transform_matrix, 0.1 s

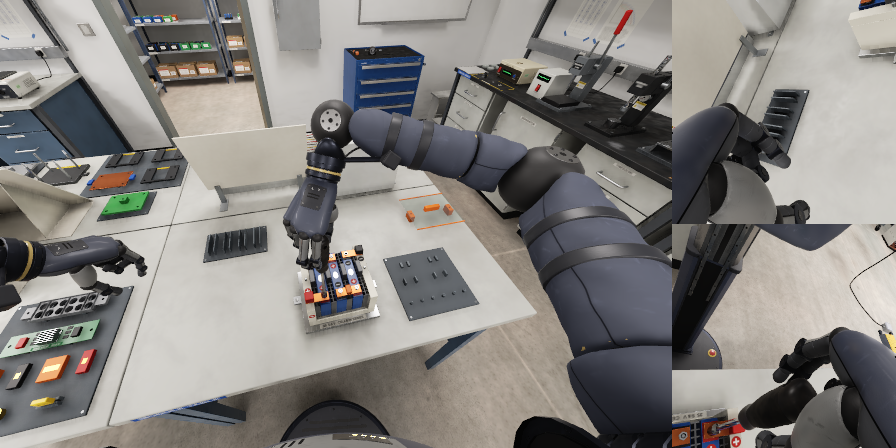R 399 11 304, 0 0 -100, -91 42 0, 44, tips 15 18 124, 24 76 125, 6 76 125, -10 40 66, -22 39 59. L 390 400 243, 0 0 -100, -82 57 0, 19, tips 15 -23 125, 16 -70 125, 6 -43 74, -10 -40 66, -21 -39 59. Base. Camera 129 -4 674, 67 -4 -74, -5 -100 0
right matrix: -0.421 -0.907 0.001 0.399 -0.907 0.421 0.004 0.011 -0.004 0.000 -1.000 0.304; gripper: 0.044; thumb: 0.015 0.018 0.124; index: 0.024 0.076 0.125; middle: 0.006 0.076 0.125; ring: -0.010 0.040 0.066; little: -0.022 0.039 0.059
left matrix: -0.575 -0.818 0.003 0.390 -0.818 0.575 0.000 0.400 -0.002 -0.002 -1.000 0.243; gripper: 0.019; thumb: 0.015 -0.023 0.125; index: 0.016 -0.070 0.125; middle: 0.006 -0.043 0.074; ring: -0.010 -0.040 0.066; little: -0.021 -0.039 0.059
base: 0.000 0.000 0.000

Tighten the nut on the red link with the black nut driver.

right matrix: -0.421 -0.907 0.002 0.399 -0.907 0.421 0.002 0.010 -0.003 -0.001 -1.000 0.304; thumb: 0.016 0.018 0.124; index: 0.024 0.077 0.125; middle: 0.006 0.077 0.125; little: -0.021 0.039 0.059
left matrix: -0.575 -0.818 0.002 0.390 -0.818 0.575 0.000 0.401 -0.001 -0.002 -1.000 0.243; thumb: 0.016 -0.023 0.125; index: 0.015 -0.070 0.125; middle: 0.006 -0.044 0.074
